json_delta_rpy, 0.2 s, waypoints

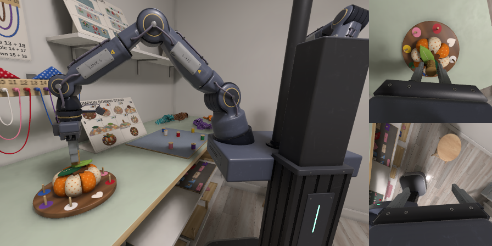R 407 -367 372, 0 0 -100, 0 -100 0, 110. L -25 714 136, 0 0 -100, -93 -37 0, 35. Base. Camera -573 421 378, 97 -12 -23, -11 -99 3

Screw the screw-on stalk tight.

{"right": {"position": {"x": -0.1, "y": 0.1, "z": 0.1}}, "left": {"position": {"x": -0.5, "y": 0.4, "z": 0.9}, "rotation": {"roll": 0.0, "pitch": 0.0, "yaw": 11.0}}, "base": {"forward": -0.2, "left": 0.2, "turn_left": -0.1}}
